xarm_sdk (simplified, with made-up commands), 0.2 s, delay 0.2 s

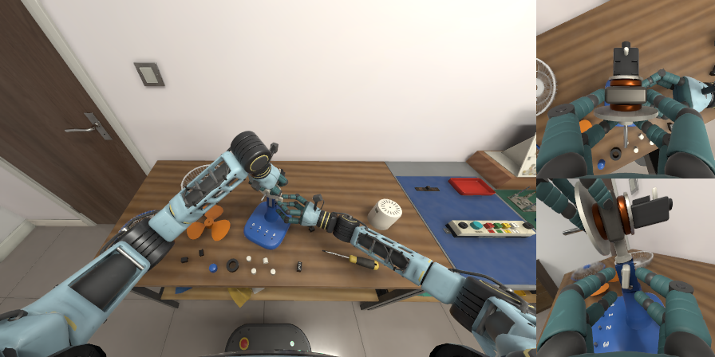R 506 -53 145, 46 89 -5, 86 -46 -22, 25, tips 19 -20 131, 19 20 131, -19 20 131, -19 -20 131. L 512 -7 241, 36 -19 -91, -47 -88 0, 46, tips 19 31 130, 19 -31 131, -19 -16 128, -19 17 128. Base. Head 0 47. Camera 134 -2 681, 68 0 -73, 0 -100 0
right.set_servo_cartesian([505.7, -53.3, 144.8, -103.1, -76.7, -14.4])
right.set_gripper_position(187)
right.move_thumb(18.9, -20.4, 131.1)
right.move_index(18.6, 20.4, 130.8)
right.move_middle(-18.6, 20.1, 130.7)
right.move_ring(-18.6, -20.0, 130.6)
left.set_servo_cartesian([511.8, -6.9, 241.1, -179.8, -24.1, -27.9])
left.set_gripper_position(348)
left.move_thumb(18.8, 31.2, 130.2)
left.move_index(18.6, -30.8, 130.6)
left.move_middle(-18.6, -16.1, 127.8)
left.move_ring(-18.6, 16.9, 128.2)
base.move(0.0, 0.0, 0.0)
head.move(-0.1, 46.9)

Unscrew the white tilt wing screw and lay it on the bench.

right.set_servo_cartesian([505.6, -52.9, 145.0, -102.3, -76.4, -15.2])
right.set_gripper_position(124)
right.move_thumb(18.9, -15.4, 131.1)
right.move_index(18.6, 16.4, 130.8)
right.move_middle(-18.6, 16.1, 130.7)
right.move_ring(-18.6, -16.0, 130.6)
left.set_servo_cartesian([511.3, -6.1, 241.7, -179.8, -24.3, -28.0])
left.set_gripper_position(233)
left.move_thumb(18.7, 8.0, 123.2)
left.move_index(15.6, 4.2, 116.6)
left.move_middle(-21.6, -0.2, 120.8)
left.move_ring(-21.6, 0.9, 121.2)
base.move(0.0, -0.1, 0.0)
